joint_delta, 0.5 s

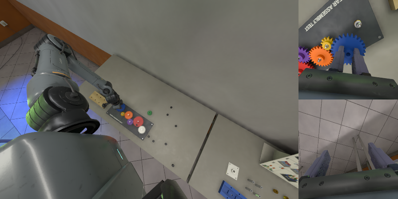R joints -37 91 -57 119 5 -28 88, 20 -440 95, 0 0 -100, 0 100 0, 94. L joints 25 84 -97 118 -22 -32 78, 136 406 86, 0 0 -100, 42 91 0, 23. Torso joints 622. Base. Head 54 69. Camera 193 45 929, 21 29 -93, 81 -59 0

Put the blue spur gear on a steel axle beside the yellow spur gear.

L493483498478511503496477 B500500500 E499500
